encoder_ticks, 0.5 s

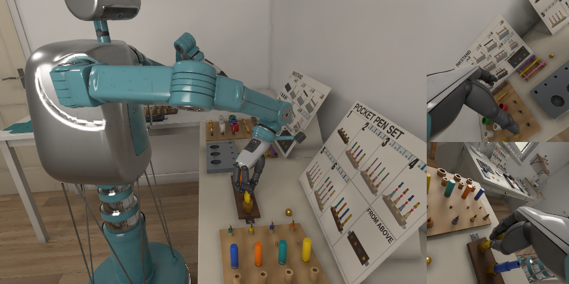R joints 100 26 -118 70 -74 106 6, 476 -283 74, -6 -5 -100, -81 -58 8, 3, tips 13 38 124, 22 49 123, 7 62 126. L joints 51 48 -23 144 52 -115 56, 409 238 225, 0 0 -100, -100 0 0, 96, tips 15 12 123, 21 -106 124, 4 -106 125. Torso joints 287. Base. Camera 388 -909 492, 0 92 -40, 100 -3 -7
3187,2338,702,2846,1204,3259,2117,3,13,38,124,22,49,123,7,62,126,2630,2590,1784,3681,2641,739,2685,96,15,12,123,21,-106,124,4,-106,125,287,0,0,2048

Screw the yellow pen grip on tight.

3142,2367,758,2705,1363,3264,2333,0,16,53,118,23,51,124,5,48,120,2626,2592,1788,3682,2643,741,2684,96,15,12,123,21,-106,124,4,-106,125,287,0,0,2048
